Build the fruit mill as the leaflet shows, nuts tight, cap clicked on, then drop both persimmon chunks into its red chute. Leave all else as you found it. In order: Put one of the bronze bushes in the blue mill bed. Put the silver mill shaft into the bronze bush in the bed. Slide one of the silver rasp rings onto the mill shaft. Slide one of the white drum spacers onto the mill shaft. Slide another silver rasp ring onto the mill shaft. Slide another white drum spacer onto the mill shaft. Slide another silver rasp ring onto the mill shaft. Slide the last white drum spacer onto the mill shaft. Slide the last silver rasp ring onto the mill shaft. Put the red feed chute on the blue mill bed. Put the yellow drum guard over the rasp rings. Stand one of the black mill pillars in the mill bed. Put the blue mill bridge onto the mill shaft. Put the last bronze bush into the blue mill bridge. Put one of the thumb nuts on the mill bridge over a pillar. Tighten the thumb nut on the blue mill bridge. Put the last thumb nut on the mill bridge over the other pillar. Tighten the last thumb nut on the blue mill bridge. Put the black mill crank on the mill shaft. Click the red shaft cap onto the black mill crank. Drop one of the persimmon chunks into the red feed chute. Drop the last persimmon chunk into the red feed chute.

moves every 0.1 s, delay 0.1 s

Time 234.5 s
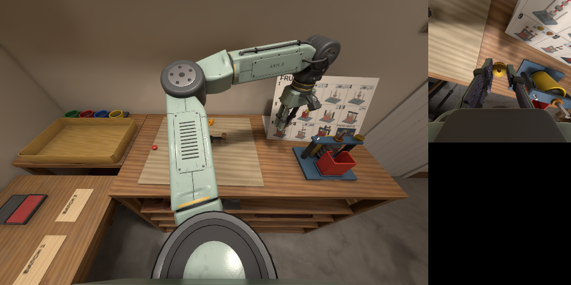C548 R570591355499600500594501534027e483542329 E500549

R548490478500480499500
R547491479500481500500
R546492479500487500500
R542495481
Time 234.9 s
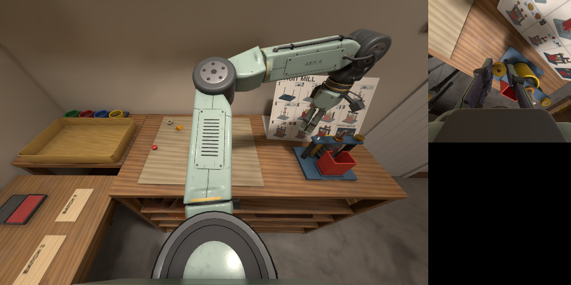C548 R590587346499600500581501559027e500541330 E500549

R526504488
R510511495e506502500
R500510500
hold
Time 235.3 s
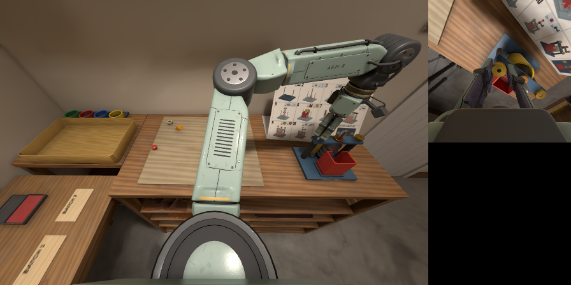C548 R599589342499600500580501561027e511541329 E500549

hold
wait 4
R501500500
R501501500500499499500
R501502500
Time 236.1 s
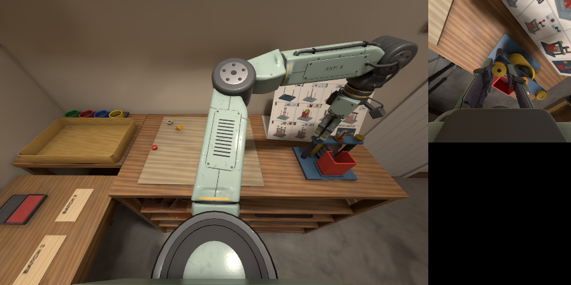C548 R599589342500600500580500560027e511541329 E500549

R500504500
R500505500
R500505500
R500505500
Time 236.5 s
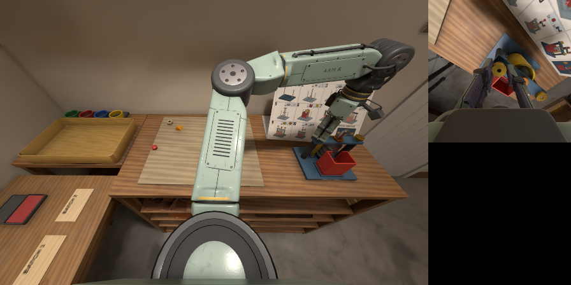C548 R599591342501600500579500561027e510542330 E500549

R500505500
R500504500
hold
hold
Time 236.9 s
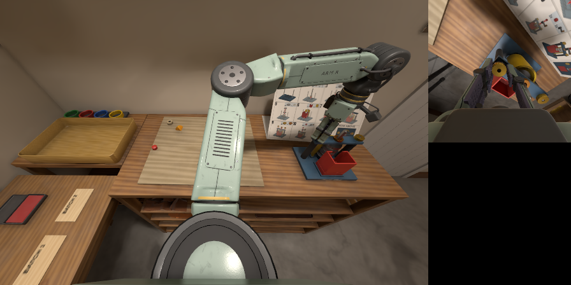C548 R599593342501600500579500561027e510543330 E500549

R501501500500516500500
R500500500500532500500e501505502
R500500500500546500500
R500500499500554500500
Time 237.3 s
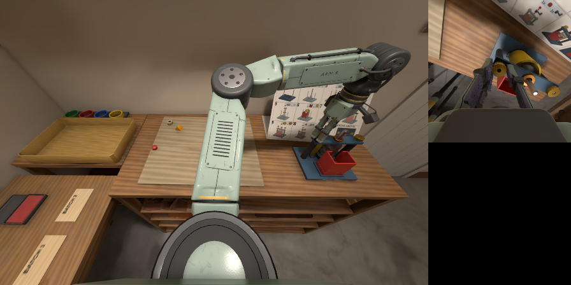C548 R599593342500600500593500536027e510544331 E500549

R500500499500559500500e501512504
R500500499500559500500
R500500500500558499500e500509503
R500500500500559499500
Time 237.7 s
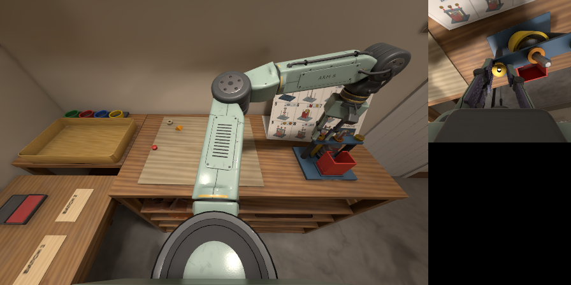C548 R599593342500600500589500454027e511549332 E500549

R500500500500558500500e501508502
R500500500500560500500
R499500500500559499500e500510503
R500500500500559499500e497500500
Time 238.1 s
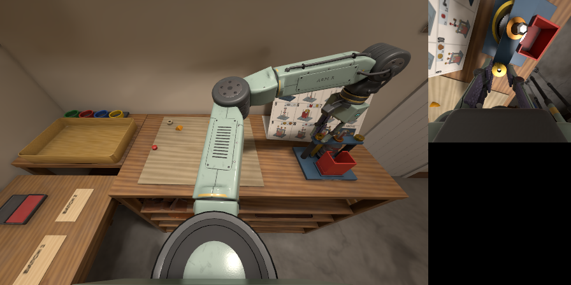C548 R599593342500600500524500403027e511553333 E500549

R500500501500559500500e498493498
R500500501500558500500
R500500501500559500500e502507502
R500500501500560500500e500500500
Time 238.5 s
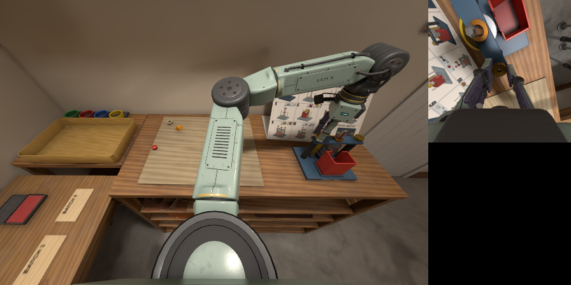C548 R599593342500600500444500417027e511553334 E500549

R500500501500559499500e498495499
R500500501500560499500e499499500
R500500501500559500500
R501500501501560500500e501500500
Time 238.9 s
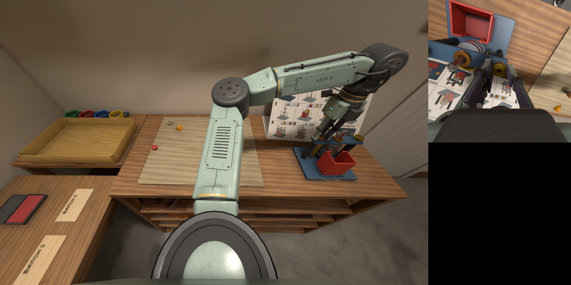C548 R599593342500600500401500488027e511553334 E500549

R501500501500559499500e498493498
R501500501500558499500
R501500501500558500500e501505501
R501500500500556499511
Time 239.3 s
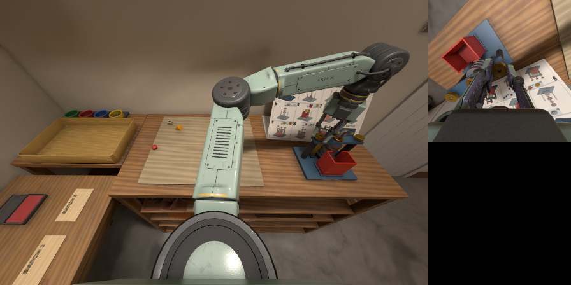C548 R599593342500600500426500567027e511553334 E500549

R501500500500537499500
R501500500500518499500
R500500500500506500500
hold
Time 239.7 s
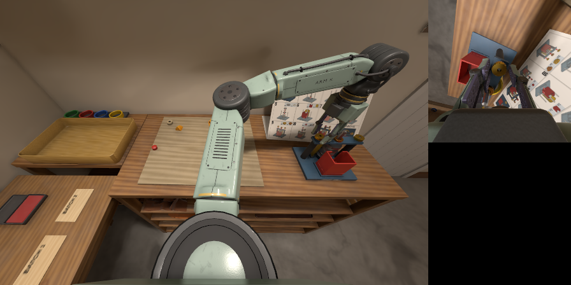C548 R599593342501600500463500593038e512556334 E500549

hold
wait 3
R500500500500484500500e499495499
R499500499500467500500
R499500499500452500500e497491498
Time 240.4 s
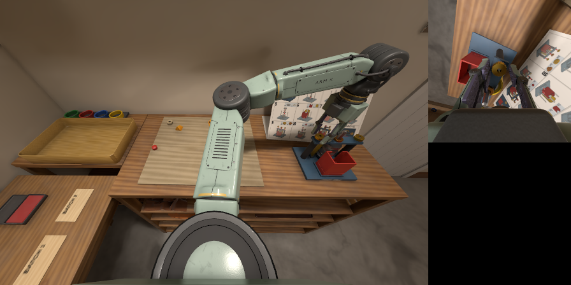C548 R599593342500600500456500590038e512555334 E500549

R500500500500444500500
R500500500500440500500e498488497
R500500499500440500500
R499500500500438500500e498489497
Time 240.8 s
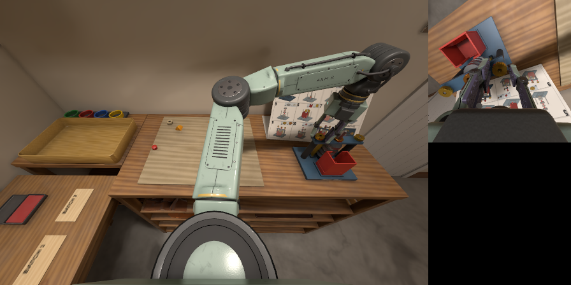C548 R599593342500600500407500536038e511552333 E500549

R500500500499440500500
R500500500499440500500e498487496
R500500500500440500500
R500499500500438500500e498485495
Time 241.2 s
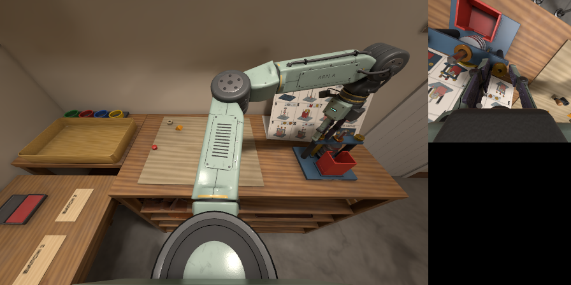C548 R599593342500600499412500452038e510547332 E500549

R501500499500439500500
R500500500500438500500e500496499
R500500500500440500500
R500500500499440500500
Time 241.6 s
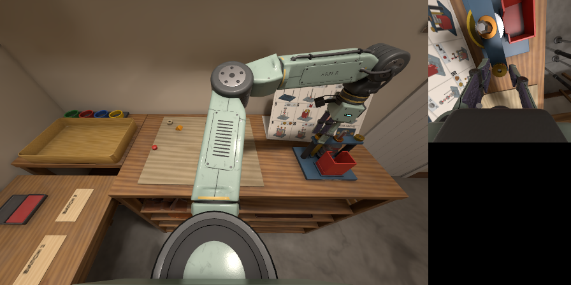C548 R599593342500600500482500402038e510543330 E500549

R501500500499439500500e501501500
R500500500500440500500
R500500500500440500500
R500500500500440500500e500502501
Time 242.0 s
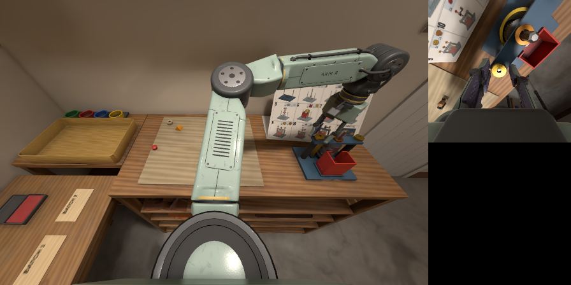C548 R599593342501600500564499423038e510543330 E500549

R500500501500440500500
R500501501500440500500e500503501
R500499500500439500500
R500500500499440500500
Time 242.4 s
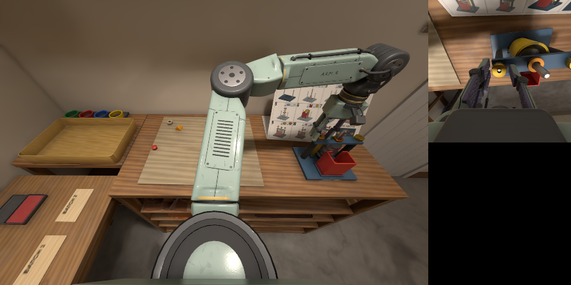C548 R599593342501600500600499499038e510543330 E500549

R500500500500440500500e501503501
R500500500500439500500
R500500500500443500482
R500499501500460500500
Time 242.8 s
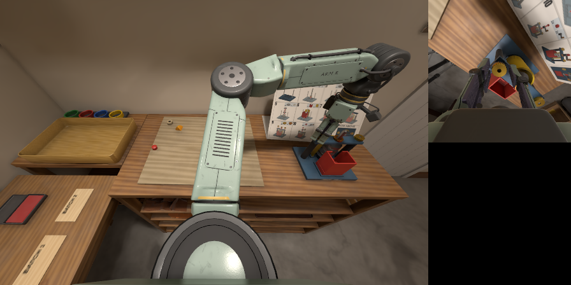C548 R599593342500600500566500575038e510543330 E500549

R500500500500481500500
hold
R500500501500499500500
hold
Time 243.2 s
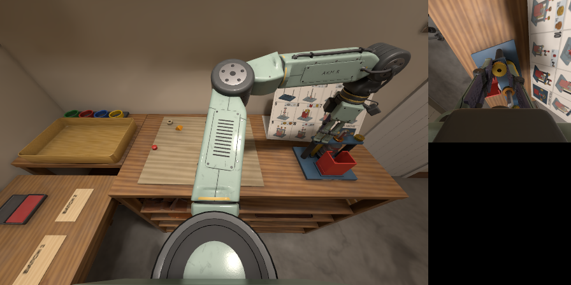C548 R599593342500600500534500594028e510542330 E500549

hold
R500500500500516500490e500501501
R500501500500533500500
R500501500500548500500e501510504
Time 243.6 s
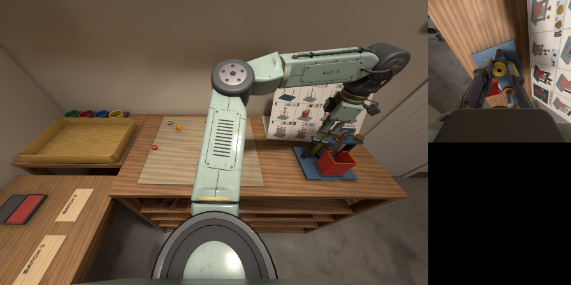C548 R599593342500600500541500591027e510542330 E500549

R500500500500555500500
R500500500500559500500e501512504
R500500501500562500500
R500500501500560500500e501510503
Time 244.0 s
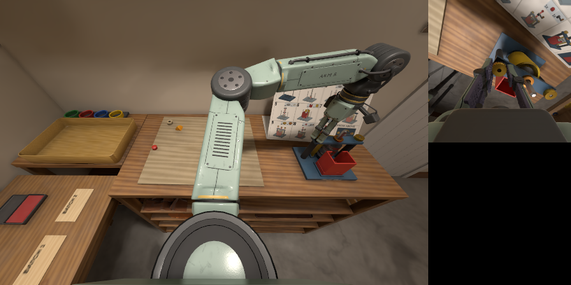C548 R599593342500600500592500538027e510547332 E500549

R500500501500561500500
R500501501500561500500e501508502
R500500501500560499500
R500501501500561499500
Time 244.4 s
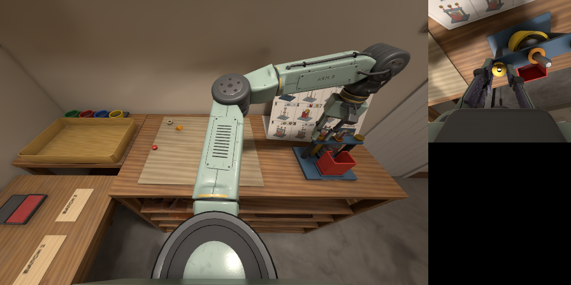C548 R599593342500600500589500455027e511551333 E500549

R501501501500561499500e503511503
R501501501500561499500e500498500
R501501501500561499500e499494499
R501501500500561499500
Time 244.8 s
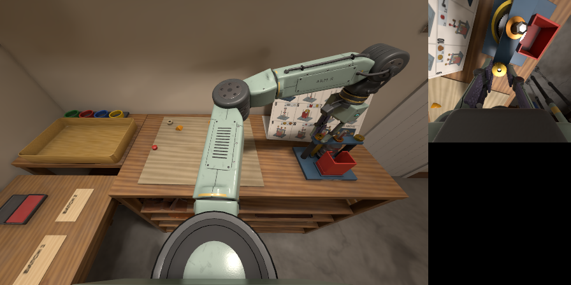C548 R599593342500600500522500402027e512554334 E500549

R501501500500562499500e499505501
R501500500500561499500e498496499
R501500500500561499500e498495499
R501500500500561500500
